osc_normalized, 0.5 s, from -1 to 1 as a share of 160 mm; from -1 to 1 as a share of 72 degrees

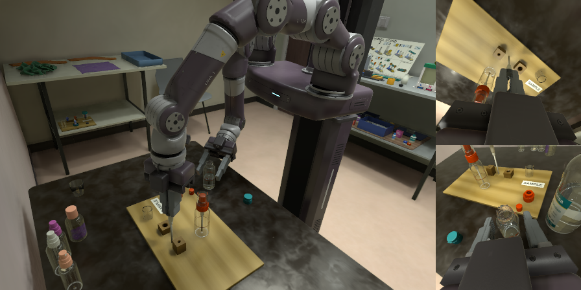R 387 97 55, 68 58 -44, 65 -76 1, 56. L 559 276 119, 1 0 -100, 63 -78 0, 9. Base. Camera 673 730 537, -39 -79 -48, -91 42 4

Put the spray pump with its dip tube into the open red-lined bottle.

[0.000, 0.000, 0.000, 0.003, -0.007, 0.007, 0.16, -0.001, 0.002, -0.035, 0.000, 0.000, 0.000, 0.99, 0.000, 0.000, 0.000]
